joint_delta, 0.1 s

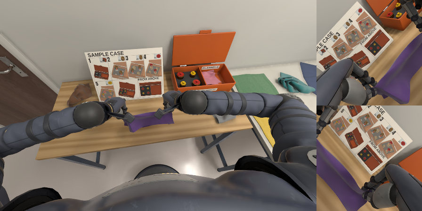R joints 51 45 -74 139 27 -88 69, 395 -95 1033, 0 0 -100, 96 27 0, 0, tips 16 40 124, 25 50 126, 6 47 124, -10 43 56, -22 42 50. L joints 49 48 -72 140 28 -86 66, 395 109 1033, 0 0 -100, -96 28 0, 0, tips 17 -35 124, 25 -49 125, 6 -46 125, -10 -43 56, -22 -42 51. Torso joints 829. Base. Head -8 58. Camera 118 -9 1526, 52 -7 -85, -14 -99 0

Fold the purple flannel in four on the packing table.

R486490489503473487516500t505542475i491477488m498482488r500500500l501500501 L479511491505472507512500t504458477i491520489m497519487r500500500l501500500 B500500500
